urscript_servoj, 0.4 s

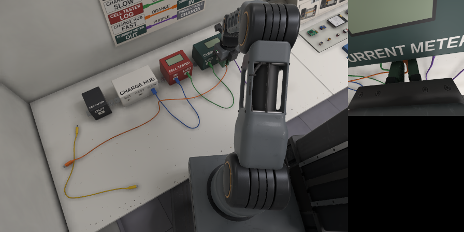R joints 98 53 84 0 43 -33, -13 -521 51, 0 1 -100, -91 -42 0, 11. Torso joints 519. Base. Camera 230 64 793, -2 -43 -90, -100 7 -1
servoj([1.7081, 0.9286, 1.4673, -0.0056, 0.7513, -0.5674])
rq_move(225)
set_torso([0.519])
set_base([0.000, 0.000, 0.0000])

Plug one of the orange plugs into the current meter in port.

servoj([1.6941, 0.9606, 1.4074, -0.0053, 0.7800, -0.5538])
rq_move(251)
set_base([0.000, 0.000, -0.0008])
